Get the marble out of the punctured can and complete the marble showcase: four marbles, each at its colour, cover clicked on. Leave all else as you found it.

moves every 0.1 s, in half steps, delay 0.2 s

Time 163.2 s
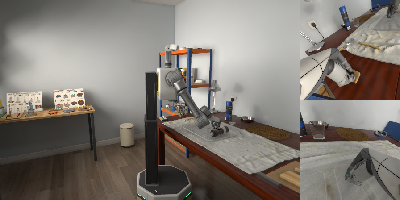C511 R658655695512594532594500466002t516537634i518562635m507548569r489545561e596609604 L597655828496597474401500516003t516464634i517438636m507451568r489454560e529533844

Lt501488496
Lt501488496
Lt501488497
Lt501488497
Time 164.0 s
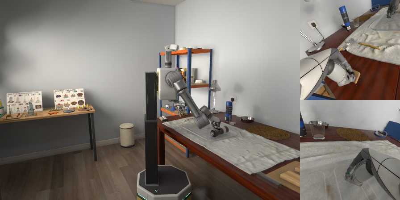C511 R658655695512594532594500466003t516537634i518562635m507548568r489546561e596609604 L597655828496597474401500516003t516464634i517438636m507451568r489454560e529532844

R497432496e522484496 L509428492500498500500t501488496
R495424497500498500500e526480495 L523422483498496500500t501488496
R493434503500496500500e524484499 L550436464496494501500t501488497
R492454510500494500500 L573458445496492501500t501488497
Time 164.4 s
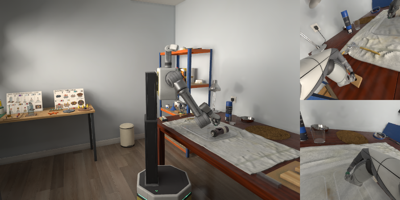C511 R657642695512594532594500467003t516537634i518562635m507548568r489546561e600606603 L599642827496596474401500515003t516464634i517438636m507451568r489454560e529520844

R491468516500492500500 L586470437496490499500t501488496
R489470518500490500500 L587472434494488499500t501488496
R489472516500490500500 L587474434494488499500t501488496
R489472516500492500500 L589474434496488499500t501488496
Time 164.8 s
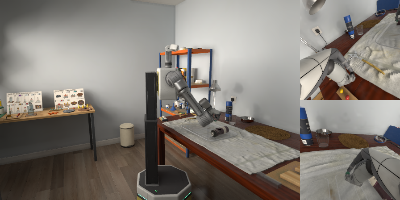C511 R656635698510594533596500472003t516537634i518562635m507548568r489546561e603604604 L616635815497595470400500508003t516464634i517438636m507451568r489454560e525532844

R491472516500492500500 L589474434496488499500t501488496
R491472516500492500500 L587474434496488499500t501488497
R491472516500492500500e518488511 L587474434496488499500t501488497
R489472516500492500500e520488510 L588474436496490499500t501488497
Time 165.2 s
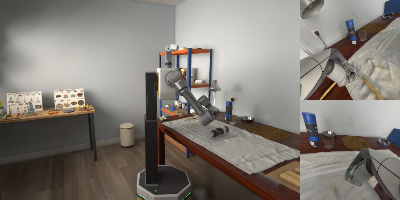C511 R654629702508594533597500478003t516537634i518562635m507548568r489546561e605603606 L635630801500594467400500499003t516464634i517438636m507451568r489454560e529554841

R489472516500490502500 L588472436494490499500t501488496
R491474516500490502500 L582474437494488499500t501488496
R494482509 L553482457t501488496
R494490503 L519492482t501488496
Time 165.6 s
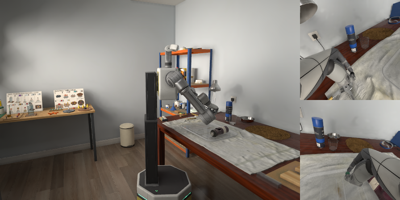C511 R652624705505594533599500484003t516537634i518562635m507548568r489546561e609601608 L654625788502593463400499491003t516464634i517438636m507451568r489454560e544570836

Lt501488496
Lt501488496
L496498499500500498500t501488497
L498498498t501488497
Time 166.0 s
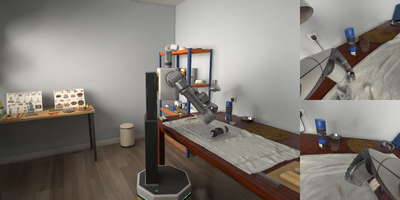C511 R652622706505594534599500485003t516537634i518562635m507548568r489546561e609601609 L656624786503593463400499490003t516464634i517438636m507451568r489454560e547573835

R501500496 Lt501488496
Lt501488496
Lt501488496
Lt501488496
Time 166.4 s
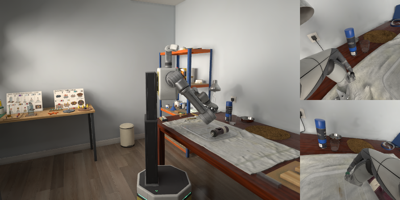C511 R652623706505594534599501485003t516537634i518562635m507548568r489546561e609601609 L656624786504593462400500490003t516464634i517438636m507451568r489454560e547573835

Lt501488496
Lt501488497
Lt501488497 B499500502
Lt501488497 B494502510
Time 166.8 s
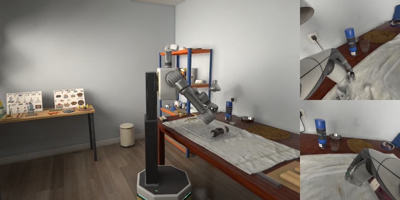C511 R652623706505594534599501485003t516537634i518562635m507548568r489546561e609601609 L656624786504593462400500490003t516464634i517438636m507451568r489454560e547573835

Lt501488496 B488504521
R494496501500500498500 Lt501488496 B481506534
Rt503511497r500501500 Lt501488496 B474507545
Rt503511497 Lt501488496 B468509556
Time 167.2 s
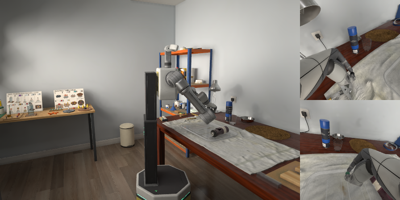C511 R647623714503594534600500490003t516537634i518562635m507548568r489546561e609601615 L647624794505593463401500485003t516464634i517438636m507451568r489454560e533572838

Rt503511497 Lt501488496 B464510564
Rt503511497 Lt501488496 B460511571
Rt503511497 Lt501488497 B457511575
Rt504511497 Lt501488497 B455511579
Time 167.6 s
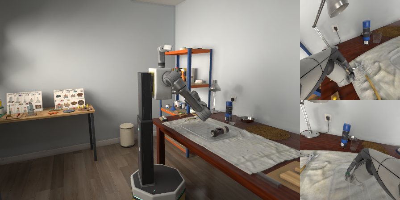C511 R625623739497594534600500509003t516537634i518562635m507548568r489547561e606601634 L610624817512593464406500467003t516464634i517438636m507451568r489454560e491572839

Rt504511497 Lt501488496 B455511580
Rt504511497 Lt501488496 B455512579
Rt504510497 Lt501488496 B457512576
Rt504510497 Lt501488496 B459511572
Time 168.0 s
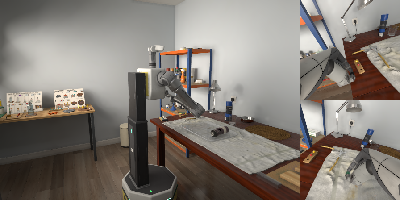C511 R591623764489594532595500531003t516537634i518562635m507548568r489547561e598601658 L559624836520593468416500446003t516464634i517438636m507451568r489454560e439573831

Rt504511497 L502498498t501488496 B463509565
Rt504511497 Lt501488497 B468508556
Rt504511497 Lt501488497 B474507546
Rt504511497 Lt501488497 B481506535
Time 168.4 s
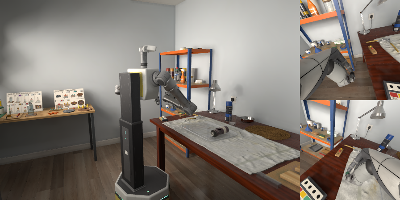C511 R560622778484594529587500549003t516537634i518562635m507548568r489547561e587601675 L514624843526592473428500431003t516464634i517438636m507451568r489454560e397573814

Rt504510497 Lt501488496 B487504523
Rt504510497 Lt501488496 B494502511
Rt504511497 Lt501488496
Rt504511497 Lt501488496
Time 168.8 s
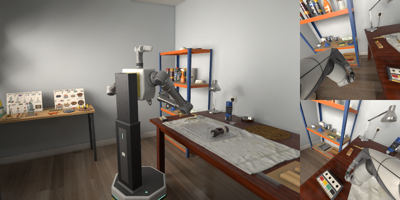C511 R547623782481594528583500555003t516537634i518562635m507548568r489547561e581601681 L496624843528593475433500426003t516464634i517438636m507451568r489454560e382573806

Rt504511497 Lt501488496
Rt504511497 Lt501488496
Rt504511497 Lt501488497
Rt504511497 Lt501488497
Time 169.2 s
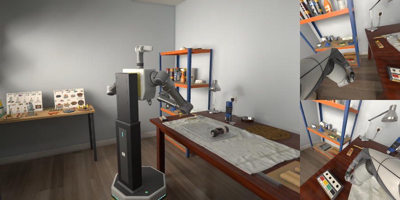C511 R548623782481594528583500555003t516537634i518562635m507548568r489547561e581601681 L497624844528593475433500426003t516464634i517438636m507451568r489454560e382573806

Rt504510497 Lt501488496
Rt505510497 Lt501488496
Rt505511497 Lt501488496
Rt505511497 Lt501488496
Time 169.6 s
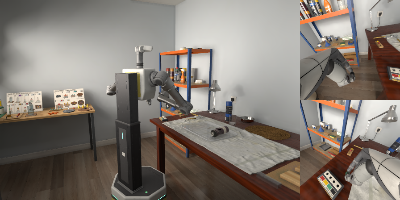C511 R547623782481594528583500555003t516537634i518562635m507548568r489547561e581601681 L497624844528593475433500426003t516464634i517438636m507451568r489454560e382573806

R496510501t505511497 Lt501488496
R488542512t505511497 Lt501488496
R482570524t505510497 Lt501488497
R479582528t505510497e469520510 Lt501488497
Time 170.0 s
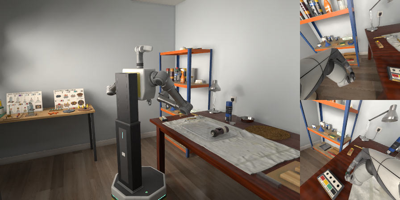C511 R546626783481594528583500555002t516537634i518563636m507548568r489547561e580602682 L497624843528593475433500426003t516464634i517438636m507451568r489454560e382573806

R480570522502502500500t505511497e473514509 Lt501488497
R490538510t505511497 Lt501488496i502511496
Rt505511497 Lt501488496
Rt505510497 Lt501488496
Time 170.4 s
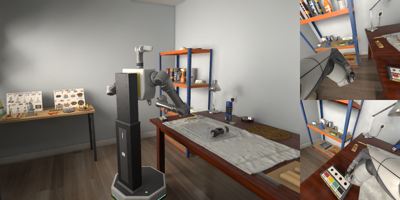C511 R543640788482594528584500555002t516537634i518563636m507548568r489547561e574605683 L497624844528593475433500426003t516464634i517438636m507451568r489454560e382573806

Rt505510497 Lt501488496
Rt505511497 Lt501488496
R500500498t505511497 Lt501488496
R498498498t505511497 Lt501488497
R497498496t505511497
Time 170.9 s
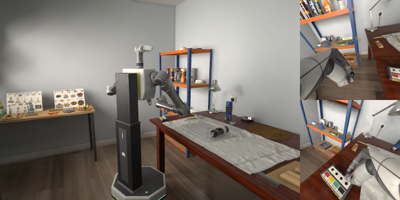C511 R543640788482594529584500555002t516537634i518563636m507548568r489547561e574605683 L497624844528593475433500426003t516464634i517438636m507451568r489454560e382573806

Rt505511497
Rt505511497
Rt505511497
R500500498t506511497
R495518505t506511497
R489540514t506511497
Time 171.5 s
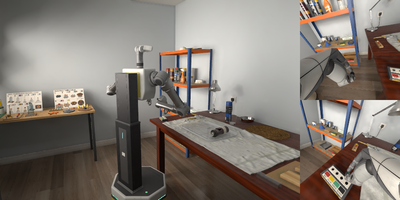C511 R543640788482594529584500555002t516537634i518563636m507548568r489547561e574605683 L497624843528593475433500426003t516464634i517438636m507451568r489454560e382573806

R489546514t506511497
R494536509t506511497
R496526503t506511497e497502505
R498520500500500502500t505509497i501491497
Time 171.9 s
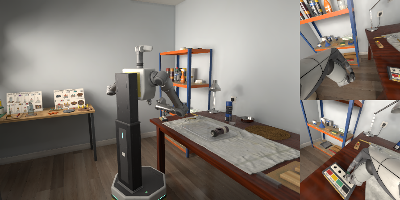C511 R541648791482594528584500555002t516537634i518563636m507548568r489547561e570608684 L497624844528593475433500426003t516464634i517438636m507451568r489454560e382573806

R500510498t502504499i500496499
Rt500499500i500501500
hold
Rt500499500
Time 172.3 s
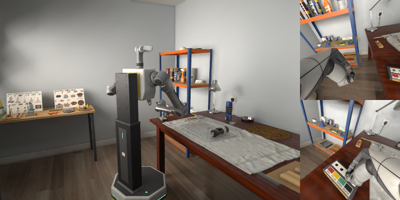C511 R540652791481594528584500555003t516537634i517563636m507548568r489547561e570608684 L497624843528593475433500426003t516464634i517438636m507451568r489454560e382573806

Rt500499500i500501500
Rt500498500i500502500
Rt499494500i499507500m500500502r500499502
Rt499495500i499505500m500498504r500499505
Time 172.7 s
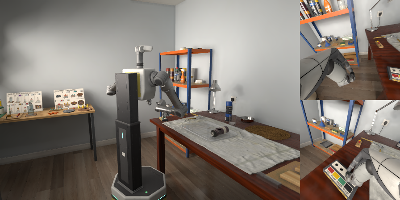C511 R540652791481594528584500555006t516535634i518565636m507548568r489547561e570608684 L497624844528593475433500426003t516464634i517438636m507451568r489454560e382573806

Rt500498500m500499508r500499506
Rm500500505r500499506
Rm500500503r500499505
Rm500500502r500499504
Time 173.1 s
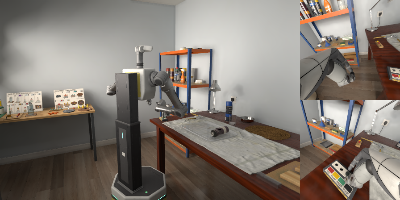C511 R540652791481594528584500555012t515531634i517571636m507547574r489545566e570608684 L497624844528593475433500426003t516464634i517438636m507451568r489454560e382573806

Rm500500502r500499502
Rm500500502r500499501
Rm500500502
R502480498m500500502
R502454498m500500502 L501498496
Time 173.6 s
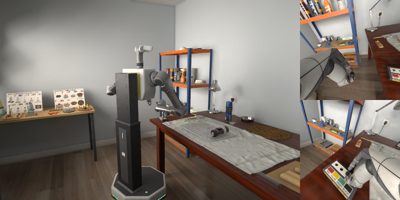C511 R540652791481594528584500555012t515531634i517571636m507547577r489543571e570608684 L497624844528593475433500426003t516464634i517438636m507451568r489454560e382573806

R515442505499496496500 L523506469
R536444516497490494500e537466525 L549516436500502502500
R561464533495482493500e551450531 L563522415502504502500
R579488550492476491500e553442535 L567522412502504502500
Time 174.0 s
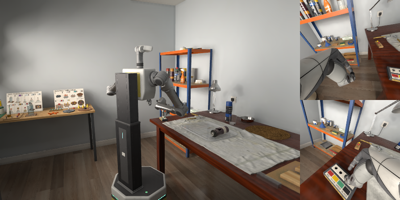C511 R542643792482594528582499557012t515531634i517571636m507547580r489543571e575604687 L500625839528593475433500426003t516464634i517438636m507451568r489454560e386579805

R589500558492474489500e548440540 L567522412502504500500
R591502562491474487500e542440541 L567522412500504500500
R591502560491474487500e535440544 L565524412500504500500
R591504560491474487500e527440546 L565522412502506502500
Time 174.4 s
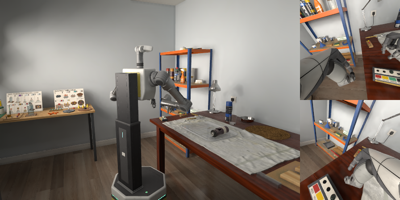C511 R559641803484597519572498570012t515531634i517571636m507547580r489543571e585592694 L514631821526593475431500428003t516464634i517438636m507451568r489454560e397594799

R591504560492472489500e520440549 L565522412
R591504560492472489500e511440555 L565522412500504500500
R591504560493474487500e500442561 L565524412500504500500
R589502560493474487500 L563522415500504502500
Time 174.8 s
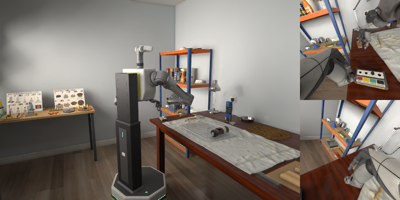C511 R579642815490599509556498583012t515531634i517571636m507547580r489543571e590579705 L527636803525594475429500430003t516464634i517438636m507451568r489454560e411607792

R589504558491472487500 L544514441
R589502558491474487500 L517504474
R561498539496482491500
R523494516
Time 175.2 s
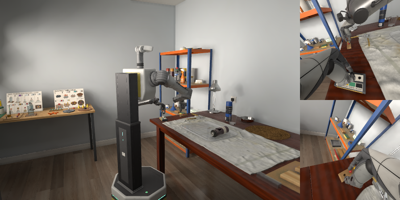C511 R598644828497600501538501592012t515531634i517571636m507547580r489543571e584567721 L538640789523594475427499431003t516464634i517438636m507451568r489454560e421613786

hold
L501498496502500500500
hold
hold
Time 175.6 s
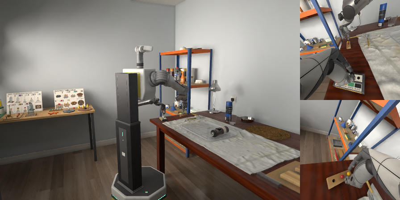C511 R604644832500600499533501594012t515531634i517571636m507547580r489543571e581566724 L538640789523594475427500431003t516464634i517438636m507451568r489454560e421613786

hold
hold
hold
R497496494 L498500498
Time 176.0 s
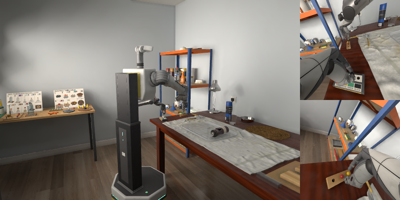C511 R604644832500600499534501594012t515531634i517571636m507547580r489543571e581566724 L538640789524594475427500431003t516464634i517438636m507451568r489454560e421613786

hold
hold
hold
R499514496 L510522490
R498530498 L517544482
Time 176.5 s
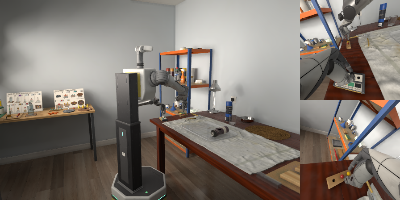C511 R604644832500600500534501594012t515531634i517571636m507547580r489543571e581566724 L538640789524594475427500431003t516464634i517438636m507451568r489454560e421613786

R498538498 L515544483
R498534498 L508532488
R495532497 L505524493t502487496i501510497
R495526497 L501518494
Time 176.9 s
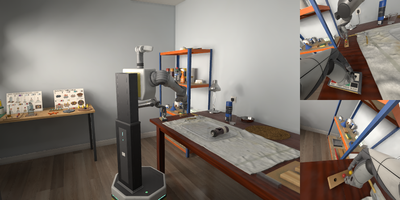C511 R604650832499600499533501594012t515531634i517571636m507547580r489543571e574569728 L540648787523594475427500431003t516464634i517438636m507451568r489454560e422616781

R497512494 L499510496
hold
hold
Rt500501500i500497499 Lt501491497i501509497
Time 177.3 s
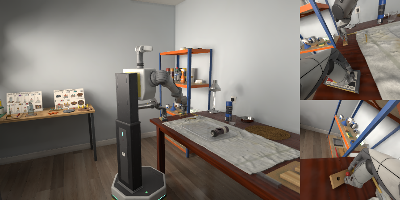C511 R603655833500600500533501594012t515531634i517570636m507547580r489543571e566570732 L541651786524594475427500431003t516463634i517437636m507451568r489454560e422616780

Rt501504500i500494500 Lt500497499i500503499
Lt500501500i500499500
Rt500504500i500495500
Rt501504500i501493499 Li500499500
